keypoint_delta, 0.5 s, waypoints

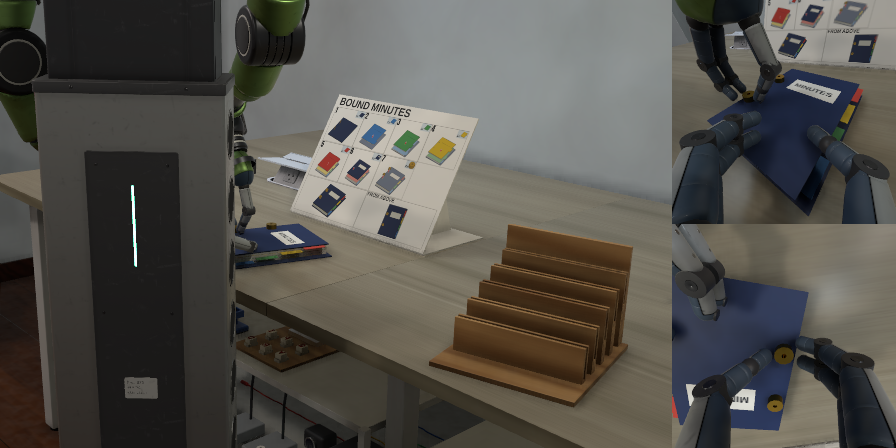R -198 520 1784, -3 100 3, -64 -4 77, 26, tips 0 -22 145, 12 21 146, -12 21 146. L -183 523 1681, 40 37 84, 87 15 -47, 50, tips 0 35 146, 12 -33 147, -12 -33 147. Base. Camera 565, 1 28 96, 100 -2 0

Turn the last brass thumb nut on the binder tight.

R501500506515499551485499431t500500500i500500500m500501500 L499504500501504498494500502t500503501i500500500m500500501 B500500500
